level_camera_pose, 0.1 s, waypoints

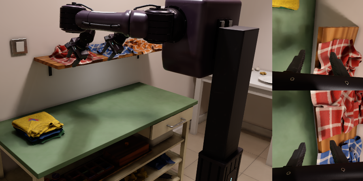R -158 341 1599, -50 74 45, -54 -68 50, 53. L -326 340 1419, -49 73 47, -54 -68 50, 55. Base. Camera 1492, 1 33 94, 100 -4 0
R461585650450574545446432550053 L419585605451573547446432550055 B500500500

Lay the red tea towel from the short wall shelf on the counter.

R459585651449571548448430548053 L418585606449571548448430548055
